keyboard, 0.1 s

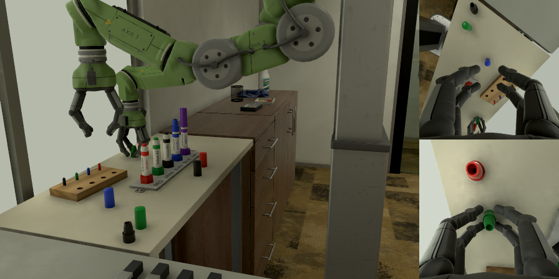R -274 379 1299, 0 100 0, 94 0 -33, 17, tips 18 -17 146, 18 16 147, -18 16 147, -18 -16 147. L -257 194 861, 0 100 0, -98 0 -18, 31, tips 19 23 147, 18 -24 146, -18 -24 146, -18 24 147. Base. Camera 398, -1 25 97, 100 2 0

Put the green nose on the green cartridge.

R> x8 thumb 0 3 1 index 0 -4 0 middle 0 -4 0 ring 0 3 0 L> x1
